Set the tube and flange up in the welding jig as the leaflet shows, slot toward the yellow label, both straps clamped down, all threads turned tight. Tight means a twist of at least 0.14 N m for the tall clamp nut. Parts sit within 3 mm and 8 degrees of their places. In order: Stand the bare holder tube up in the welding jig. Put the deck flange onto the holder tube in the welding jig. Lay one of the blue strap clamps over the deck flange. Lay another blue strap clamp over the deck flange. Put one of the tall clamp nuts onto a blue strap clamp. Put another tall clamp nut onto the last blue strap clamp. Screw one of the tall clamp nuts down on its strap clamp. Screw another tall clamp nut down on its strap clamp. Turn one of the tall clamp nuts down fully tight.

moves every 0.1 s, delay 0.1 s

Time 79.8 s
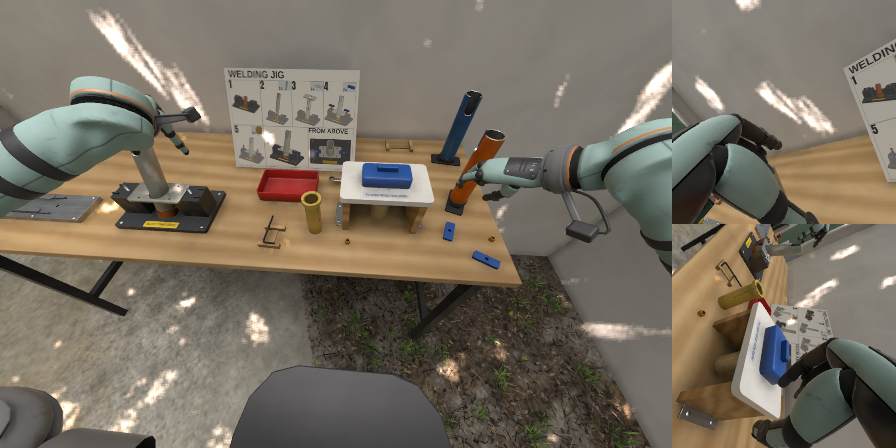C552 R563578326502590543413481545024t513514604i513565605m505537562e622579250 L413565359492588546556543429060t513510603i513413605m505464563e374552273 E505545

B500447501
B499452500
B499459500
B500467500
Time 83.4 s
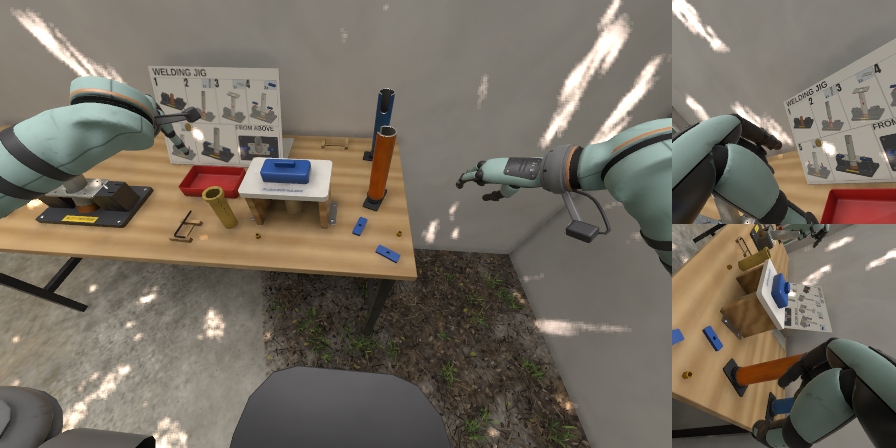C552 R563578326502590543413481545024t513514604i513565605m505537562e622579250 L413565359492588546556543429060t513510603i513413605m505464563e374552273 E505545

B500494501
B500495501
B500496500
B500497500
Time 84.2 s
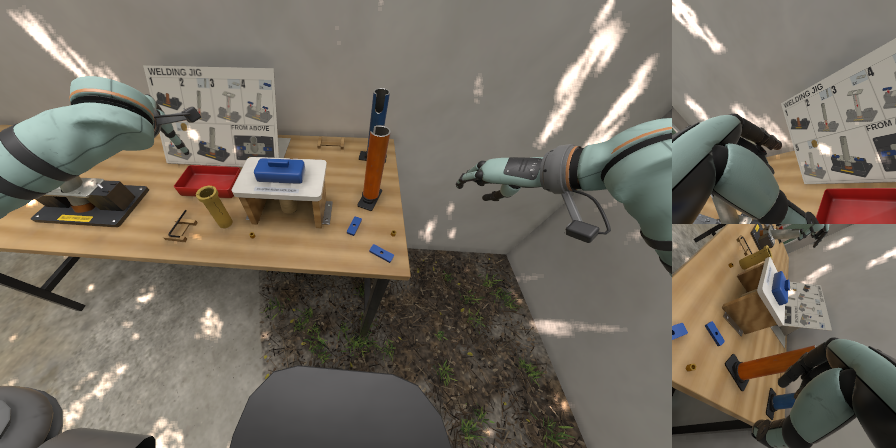C552 R563578326502590543413481545024t513514604i513565605m505537562e622579250 L413565359492588546556543429060t513510603i513413605m505464563e374552273 E505545

hold
hold
hold
hold
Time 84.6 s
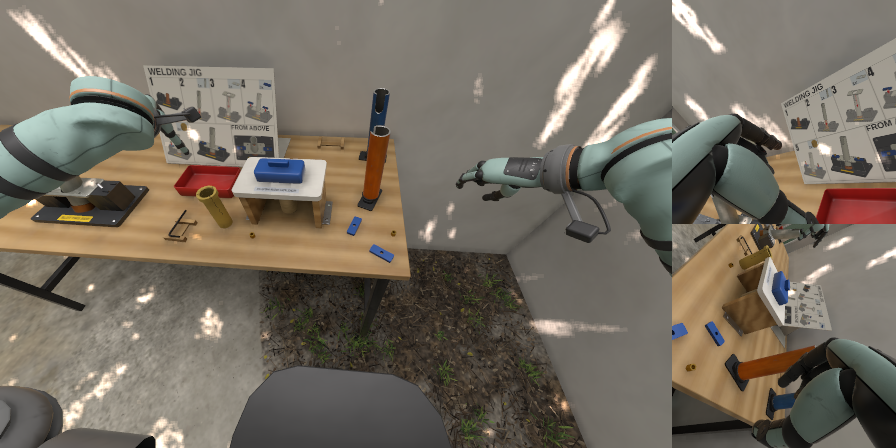C552 R563578326502590543413481545024t513514604i513565605m505537562e622579250 L413565359492588546556543429060t513510603i513413605m505464563e374552273 E505545

hold
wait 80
L508502493500503500500t500491501i500505501
L518505487499506501500t500485501i500511501
L527508482499509502500t500485501i500512501
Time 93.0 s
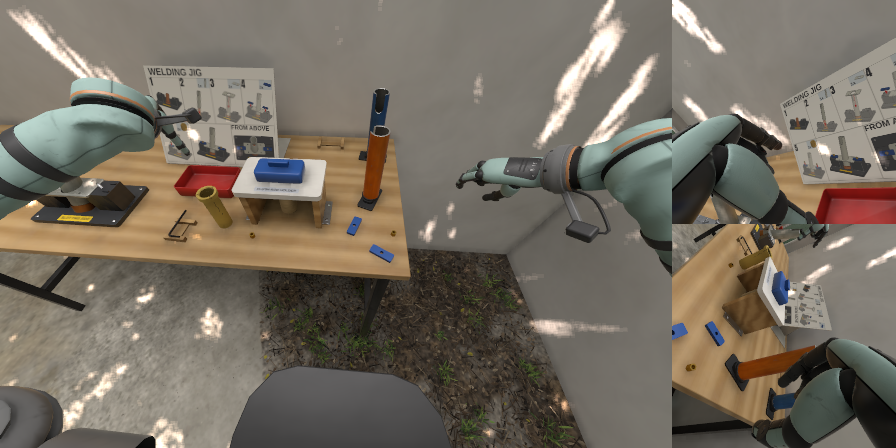C552 R563578326502590543413481545024t513514604i513565605m505537562e622579250 L415567357493588546554543427053t513506604i513417606m505464563e374553273 E505545

L535511477499511502500t500488500i500508499
L540514474498513501500t500489500i500507499
L543515472498515501500t500494500i500509499
L545515471498515502500t500495500i500504500
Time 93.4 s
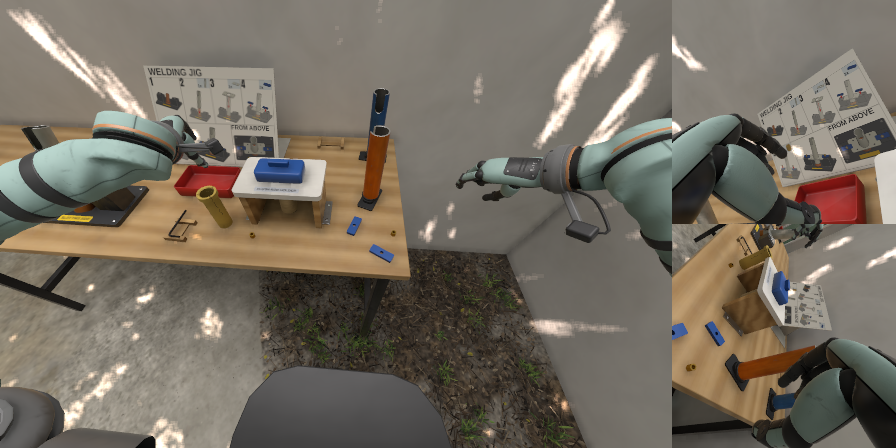C552 R563578326502590543413481545024t513514604i513565605m505537562e622579250 L429571349497589546541543419034t513492605i513428605m505464563e375555274 E505545

L545516472497515502500t500497500i500504500
L546517475496516500500t500497500i500503500m500500499
L547518478496516499500t501500500i500502500
L547520481495517499500t500498500i500503500e520519517
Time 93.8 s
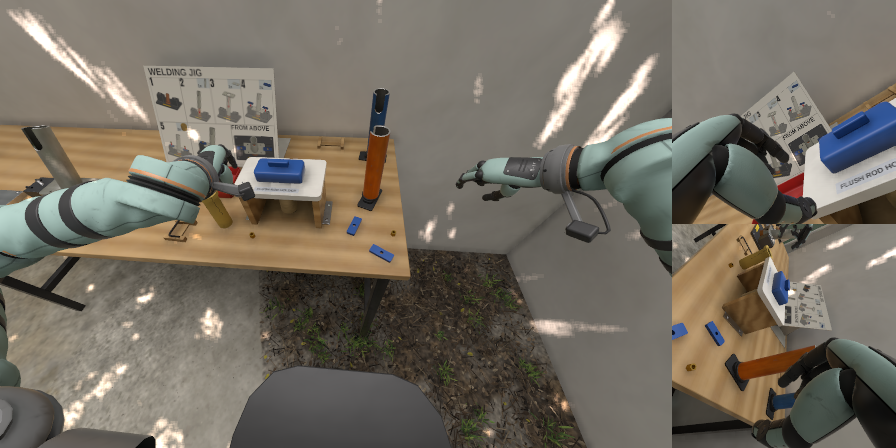C552 R563578326502590543413481545024t513514604i513565605m505537562e622579250 L452580336507591541518539410025t513486605i513435605m505464562e382566281 E505545

L547521483493517498500t500500499i500501500e521518516
L547522486492517497500t499500500i500499500e523519515
L547523490491517497500t500501500i500499500
L547524493490517496500
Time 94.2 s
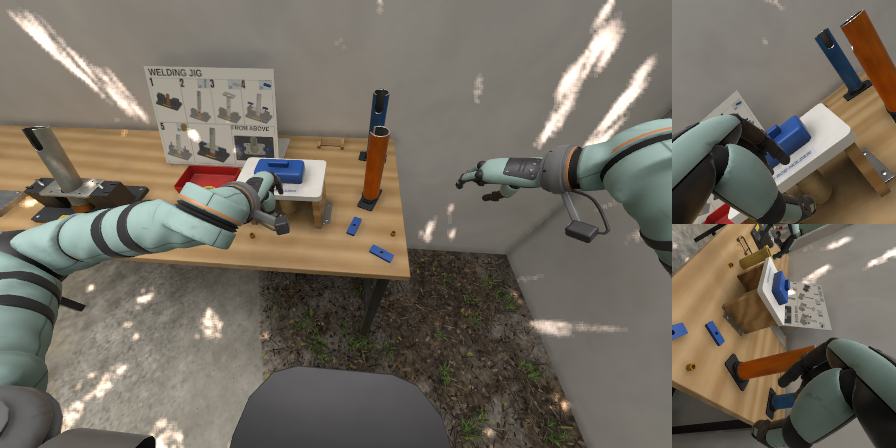C552 R563578326503590543413481545024t513514604i513565605m505537562e622579250 L473591329518594528495529405024t513486604i513435605m505464562e392574288 E505545

L547525496489518495500
L548526498489518494500
L547526499489517494500
L546525500489517494500
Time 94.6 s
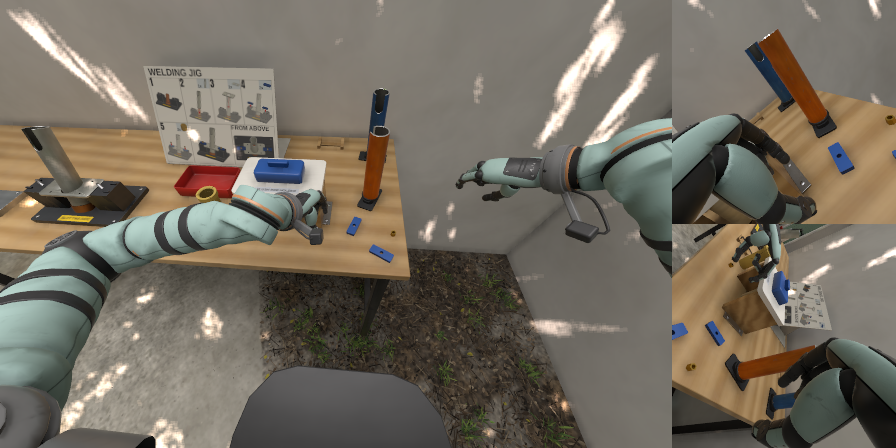C552 R563578326502590543413481545024t513514604i513565605m505537562e622579250 L495603327529596506471514405025t513487604i513435605m505464562e404582293 E505545

L545525500489516494500
L540522500490514495500
L532517500492512495500
L523512500494509496500
